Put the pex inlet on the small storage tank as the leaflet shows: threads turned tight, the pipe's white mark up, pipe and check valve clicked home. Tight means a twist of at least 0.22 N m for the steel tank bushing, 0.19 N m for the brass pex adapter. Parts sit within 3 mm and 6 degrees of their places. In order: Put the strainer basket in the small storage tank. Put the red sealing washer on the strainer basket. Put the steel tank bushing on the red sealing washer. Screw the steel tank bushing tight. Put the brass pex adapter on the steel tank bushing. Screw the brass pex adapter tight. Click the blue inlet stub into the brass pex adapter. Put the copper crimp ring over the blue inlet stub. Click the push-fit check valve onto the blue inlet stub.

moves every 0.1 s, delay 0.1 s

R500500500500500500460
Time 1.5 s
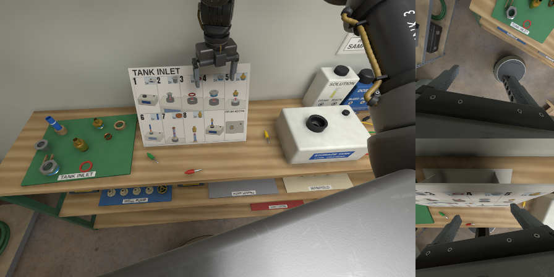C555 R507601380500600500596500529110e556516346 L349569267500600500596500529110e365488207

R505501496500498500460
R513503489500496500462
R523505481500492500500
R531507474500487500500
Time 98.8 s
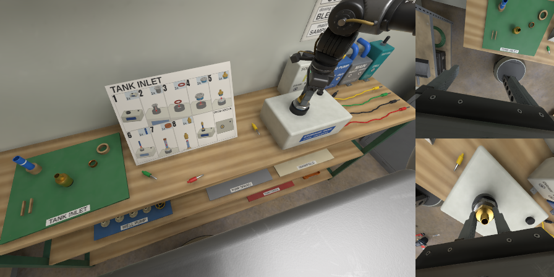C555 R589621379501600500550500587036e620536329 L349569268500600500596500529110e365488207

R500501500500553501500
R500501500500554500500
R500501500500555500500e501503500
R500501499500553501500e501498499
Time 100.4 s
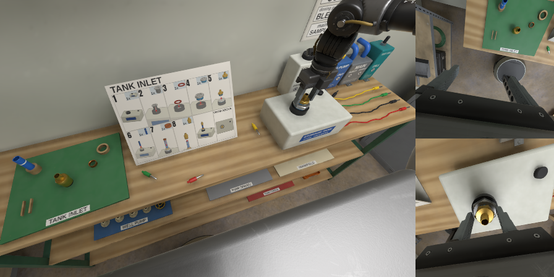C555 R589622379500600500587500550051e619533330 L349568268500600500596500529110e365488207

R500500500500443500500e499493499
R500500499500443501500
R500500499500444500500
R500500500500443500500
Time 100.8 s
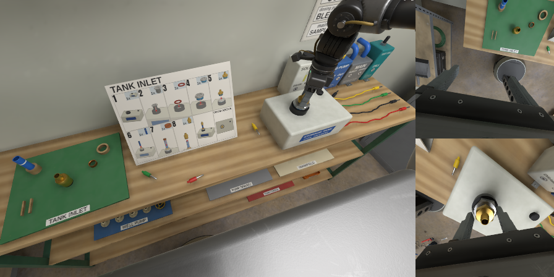C555 R589622378500600500524501597051e618531329 L349568268500600500596500529110e365488207

R500500500500443500500
R500500500500443500500
R500500500500444500500e502502499
R500500500500443501500
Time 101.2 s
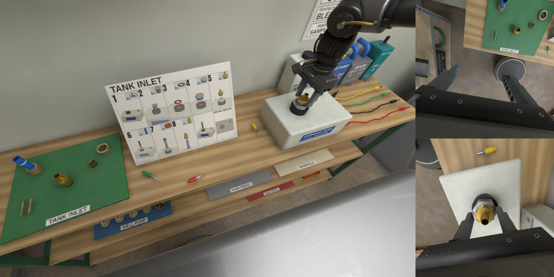C555 R589622378500600499456501590051e618530330 L349568268500600500596500529110e365488207

R501500500500443501500
R500500500501442500500e501500499
R500500500501443500500
R500500500500444500500
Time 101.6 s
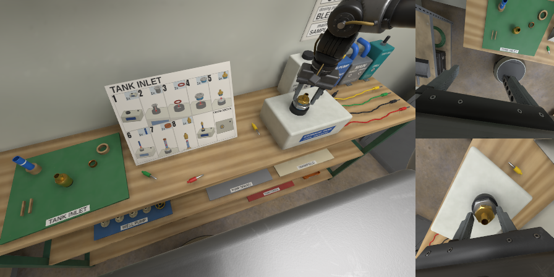C555 R589622378500600500402500520051e618530329 L349568268500600500596500529110e365488207

R500499500500444500500e501502500
R500499500500443500500
R501500500500443500500
R500500500500443500500
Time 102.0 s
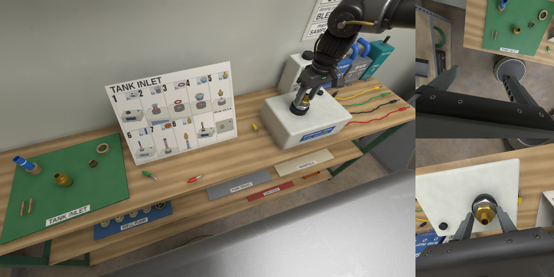C555 R589622379500600500417500444051e618531330 L349568268500600500596500529110e364488207

R499500500500443500500e500500500
R499500500500444501500
R500500500500443501500e502502499
R501500500500447500500
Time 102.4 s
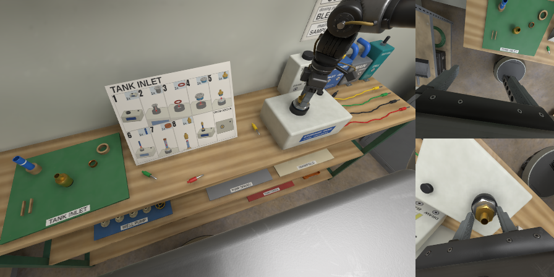C555 R589622379500600500484500401051e618530330 L349569268500600500596500529110e365488207

R501500500500466500500
R500500500500486500500
hold
R500500500500500500477
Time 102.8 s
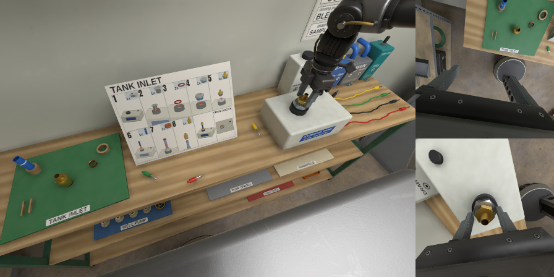C555 R589622379500600500515500401051e618530330 L349569268500600500596500529110e365488207

hold
hold
hold
R500500500500504500500
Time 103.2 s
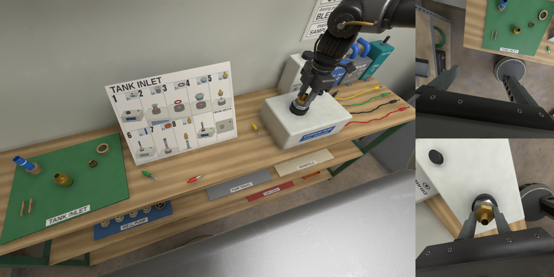C555 R589622379500600500514500401036e618530330 L349569268500600500596500529110e364488207

R500500500500523500500
R500500500500543500500
R500500500500555500500
R500500500500557500500
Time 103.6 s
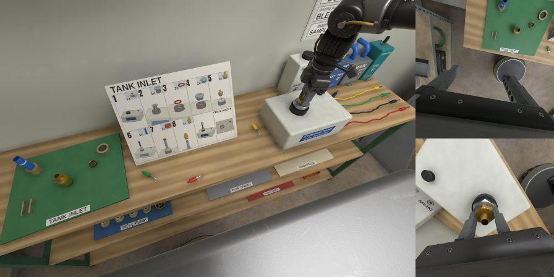C555 R589622379500600500475500403036e619532329 L349569268500600500596500529110e364488207

R500500500500557500500
R500500500500556500500
R500500500500557500500
R500500500500558500500e499502501
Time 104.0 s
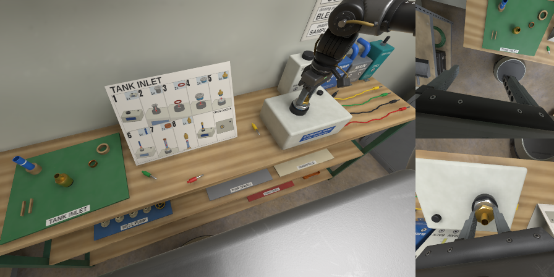C555 R589622378500600500408500460036e620536329 L349569268500600500596500529110e365488207

R500500500499557500500e498497501
R500500500499556500500
R500500500499557500500e499501501
R500500500500557500500
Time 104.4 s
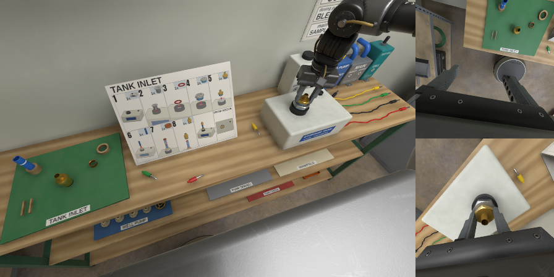C555 R589622378500600500408500539036e620536329 L349568268500600500596500529110e365488207

R500500500500557500500e499497500
R500500500499557500500
R500500500500557500500
R500500500500557500500e500499500
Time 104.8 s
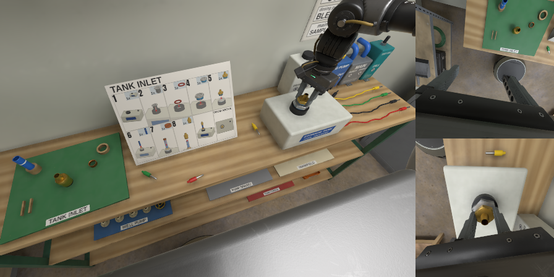C555 R589622379500600500455500589036e620535329 L349568268500600500596500529110e365488207

R501500500499557500500
R501500500500557500500e500499500
R501500500500558500500
R501500500499556500500e499497500
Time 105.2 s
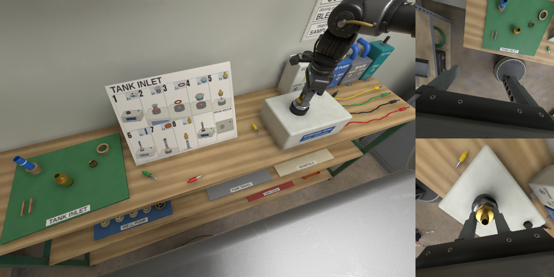C555 R589622379500600500543500590036e620536329 L349569268500600500596500529110e365488207

R501499500500556500500
R500499499500557500500e500500500
R500499499500557500500e500499500
R500499499500557500500e499496500
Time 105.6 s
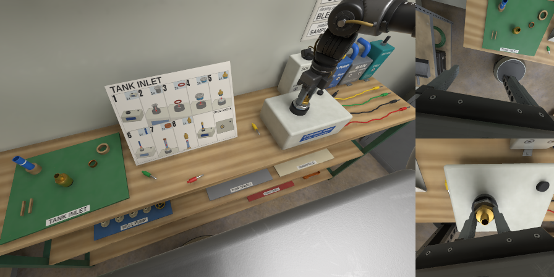C555 R589622378500600500595500532036e620536329 L349568268500600500596500529110e364488207

R500499499500557500500
R500499499500554500500
R500499499500535500500
hold
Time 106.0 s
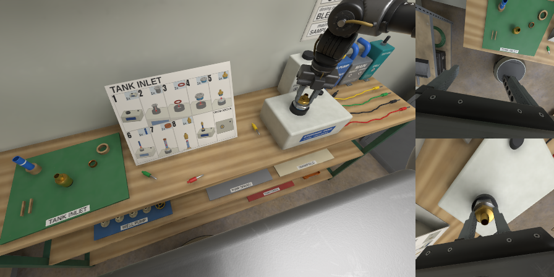C555 R589622378500600500593500465036e620537329 L349568268500600500596500529110e364488207

R500499499500502500500
hold
hold
R500499499500500500515
hold
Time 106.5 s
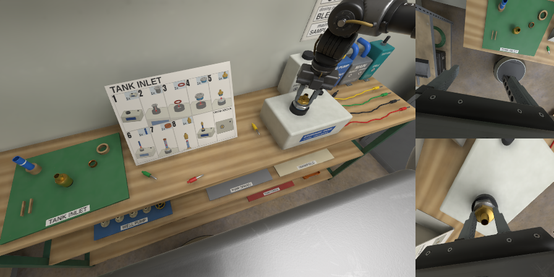C555 R589622378500600500593500463037e620537329 L349568268500600500596500529110e365488207

hold
hold
R500500500500488500500e499496500
R500500501500467500500
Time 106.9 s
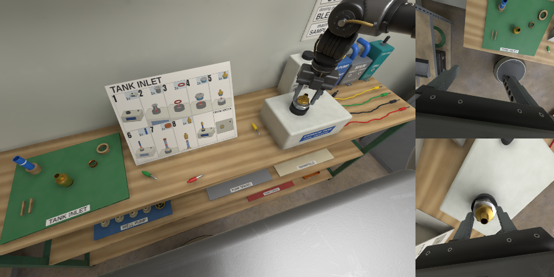C555 R589622378500600500595500468051e620536329 L349568268500600500596500529110e365488207

R500500500500450500500
R500500500500444500500e498493500
R500500500500444500500
R500499500500443500500
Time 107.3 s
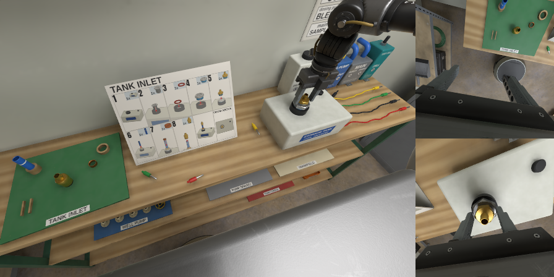C555 R589622379500600500592500540051e619533329 L349568268500600500596500529110e365488207

R500500500500442500500
R500500500500443500500e497493501
R500500500500443500500
R500500499500443500500
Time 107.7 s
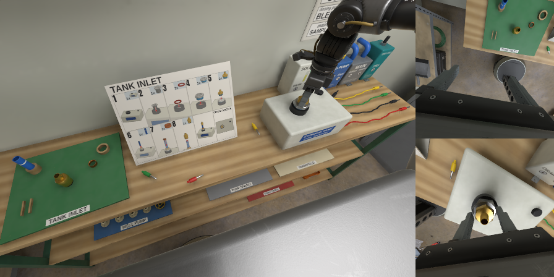C555 R589622379500600500535500594051e618532330 L349568268500600500596500529110e364488207

R500500499500442500500
R500499500500443500500
R500500501500444500500
R500500500500443500500e502503499
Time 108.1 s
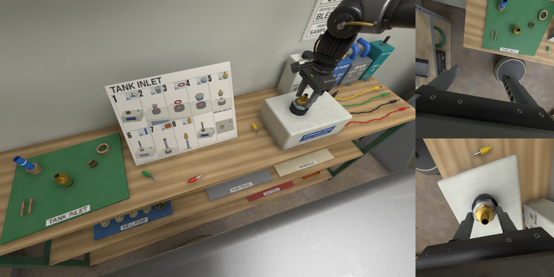C555 R589622379500600500465500594051e618530330 L349569268500600500596500529110e364488207

R500500500500443500500
R501500500500443500500
R500500500500443500500e501499499
R500500499500444501500
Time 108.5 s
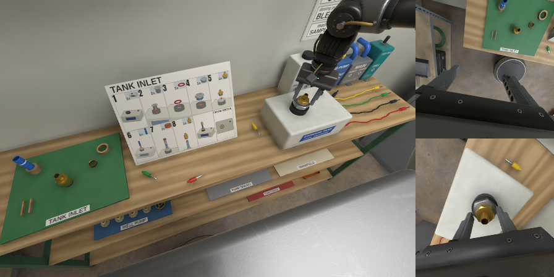C555 R589622379500600500405500531051e618530330 L349568268500600500596500529110e365488207

R500500500500443501500
R500500500500443500500e501503500
R500499500501443500500
R500500500500443500500
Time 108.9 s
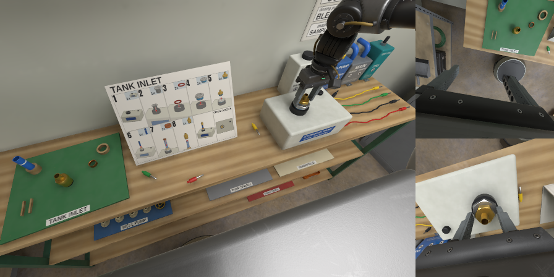C555 R589622378500600499408500461051e618531330 L349568268500600500596500529110e365488207

R500499500500443500500e500500500
R500500500500444500500
R500500500500443500500
R500500500500442500500
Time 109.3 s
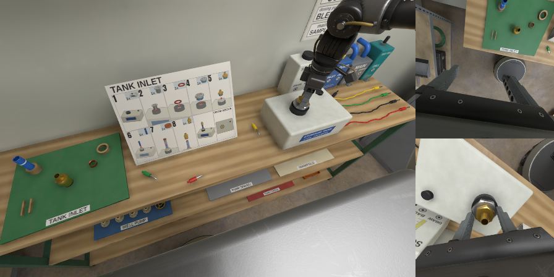C555 R589622379500600500474500404051e618531330 L349569268500600500596500529110e365488207

R500500500500455501500e502503499
R500500500500477501500
hold
hold
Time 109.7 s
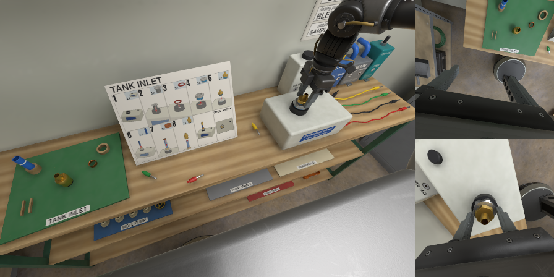C555 R589622379500600500514500401051e618531329 L349568268500600500596500529110e365488207

R500500500500500500477
hold
hold
hold
hold
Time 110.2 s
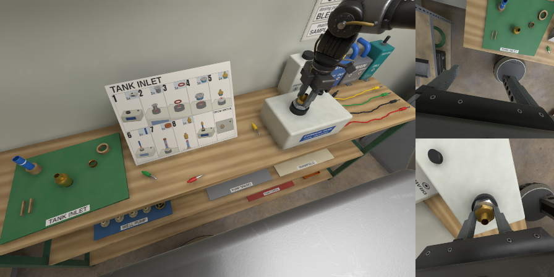C555 R589622379500600500514500401037e619531329 L349568268500600500596500529110e365488207

hold
R500500500500512500500
R500500500500534499500
R500500500500550499500
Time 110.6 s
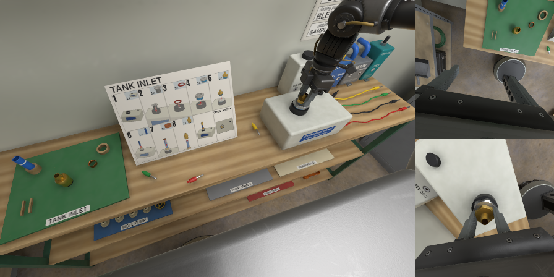C555 R589622379500600500493500400036e619532329 L349568268500600500596500529110e365488207

R500500500500556500500
R500500500500557500500
R500500500499557500500
R500500500499557500500e500504501
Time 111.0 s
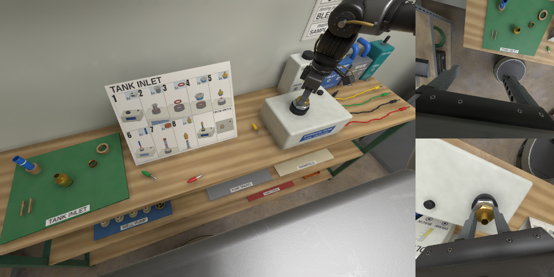C555 R589622379500600500425500434036e620535329 L349568268500600500596500529110e365488207

R500500500499558500500
R500500500499558500500e498496501
R500500500499557500500
R500500500499557500500
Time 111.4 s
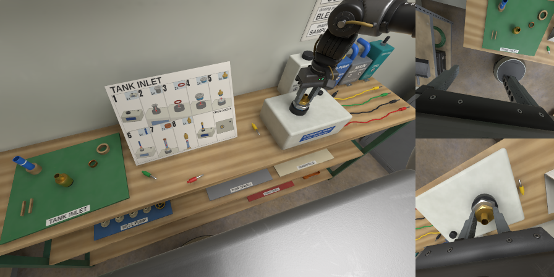C555 R589622379500600500400500499036e620536329 L349569268500600500596500529110e365488207

R500500500499557500500e500501500
R500500500499556500500e499496500
R500500500499556500500
R500500500500558500500
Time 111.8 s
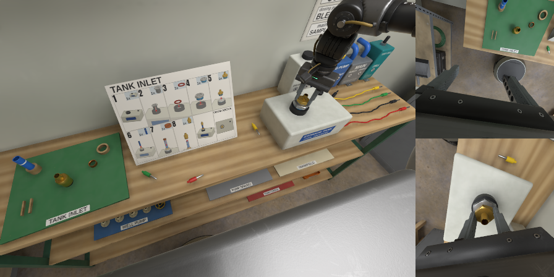C555 R589622379500600500438500578036e620536330 L349569268500600500596500529110e365488207

R500500500500557500500e499497500
R500499500500556501500
R500499500500557500500
R500499500500557500500e501503500
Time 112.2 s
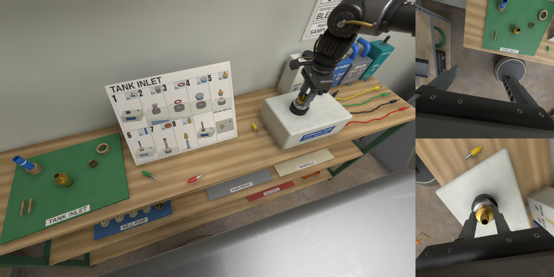C555 R589622378501600500513500599036e620536329 L349568268500600500596500529110e365488207

R500499500500557501500e499496500
R500499500500557500500
R500499500500557500500
R500499500500557500500e500500500
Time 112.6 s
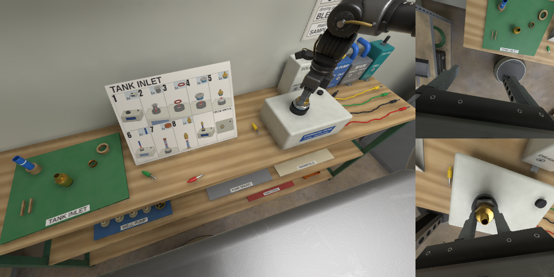C555 R589622379500600500581500559036e620536329 L349568268500600500596500529110e365488207

R500499500500557500500e499495500
R500499500500557500490
R500499500500558500500
R500499500500546500500e502503499
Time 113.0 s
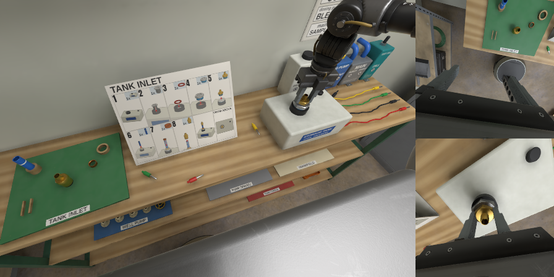C555 R589622379500600500600500493036e620536330 L349568268500600500596500529110e365488207

R500499500500524500500
R500499500500507500500
hold
hold
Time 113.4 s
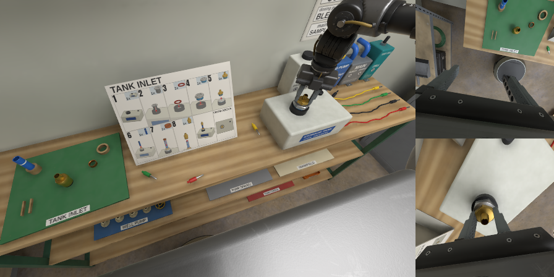C555 R589622379500600500593500463036e620537330 L349568268500600500596500529110e364488207

hold
hold
R500499500500500500515
hold
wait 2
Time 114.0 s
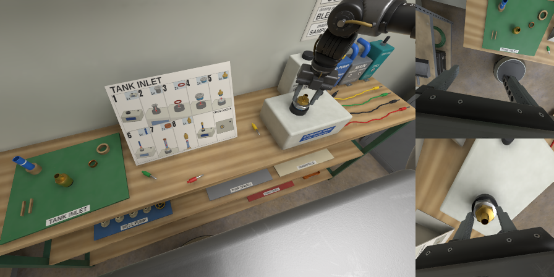C555 R589622379500600500593500462051e620537330 L349569268500600500596500529110e365488207

R500500499500488500500
R500500499500468500500
R500500500500453500500e499495500
R500500500500448500500
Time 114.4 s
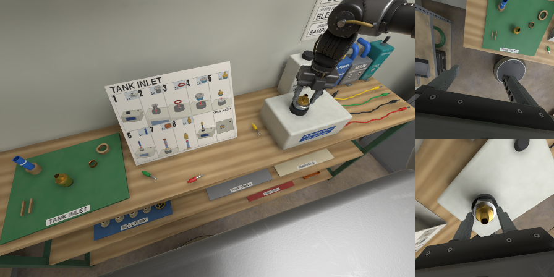C555 R589622378500600500600500499051e620536329 L349569268500600500596500529110e364488207

R500500500500446500500
R500500500500446500500e498493500
R500500500500446500500
R500499500500447500500
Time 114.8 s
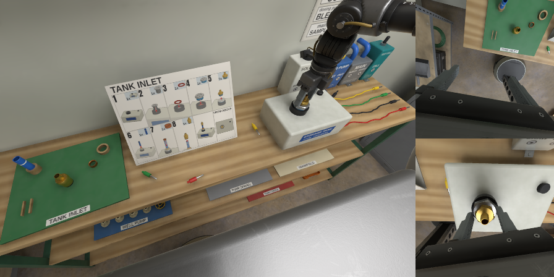C555 R589622379500600500579500561051e619534330 L349569268500600500596500529110e364488207

R500500499500446500500
R500500500500446500500e497491500
R500500500500446500500
R500499500500447500500e499497500
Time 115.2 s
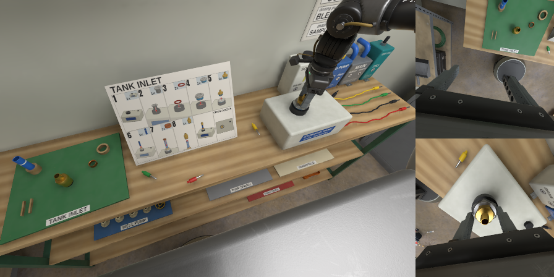C555 R589622379500600500505500600051e618531330 L349568268500600500596500529110e364488207

R500500500500447500500
R501500500500446500500
R501500500500446500500e502503499
R500500500500446501500
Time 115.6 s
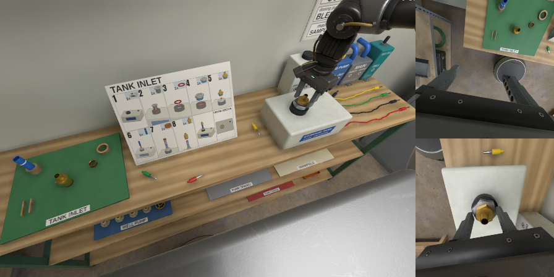C555 R589622379500600500435500576051e618531330 L349568268500600500596500529110e365488207

R500500500500446501500
R500499500501446500500
R500499500501446500500e501502500
R500500499500446500500
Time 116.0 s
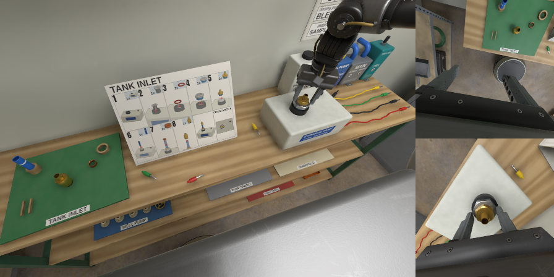C555 R589622379500600500402500520051e618530329 L349568268500600500596500529110e365488207

R500501500500446500500
R500500500500446500500e500500500
R500499500500458500500
R500500500500478500500
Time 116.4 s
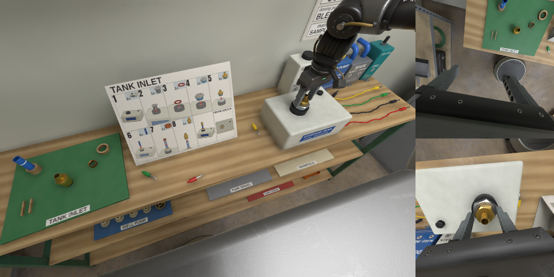C555 R589622378500600500415500448051e618531330 L349569268500600500596500529110e364488207

hold
hold
R500500500500501500477
hold
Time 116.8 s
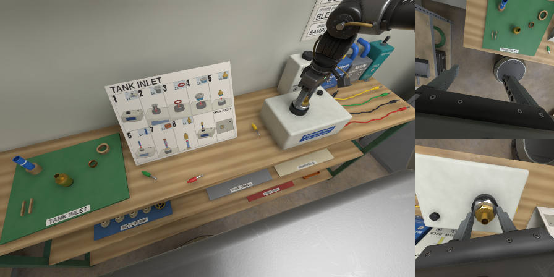C555 R589622379500600500421500438051e618531330 L349569268500600500596500529110e364488207

R500499500500500500500
hold
hold
hold
R500500500500511500500
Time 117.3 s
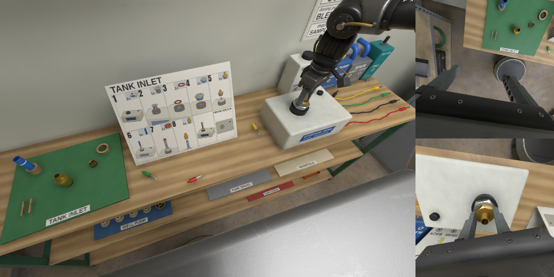C555 R589622379500600500421500438036e618531330 L349569268500600500596500529110e364488207

R500501500500531500500
R500502500500547500500
R500502500500554500500
R500503500500554500500
